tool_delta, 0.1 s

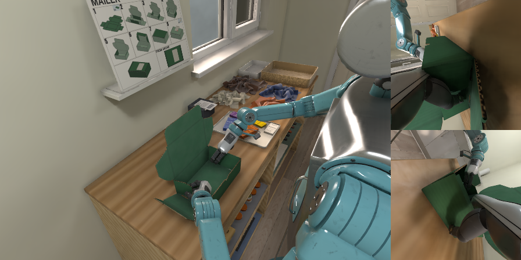R 63 663 714, -37 92 16, -59 -10 -80, 14, tips 15 40 121, 21 69 124, 5 69 124. L -60 658 533, -66 58 47, -58 1 -82, 0, tips 14 -39 124, 20 -52 125, 3 -51 124. Base. Camera 686, -3 58 82, 100 6 0

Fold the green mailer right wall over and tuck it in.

R499501500500500500486t502516494i500486497m500492498 L512501506500499501500t505473487i500518491m501508496 B500500500
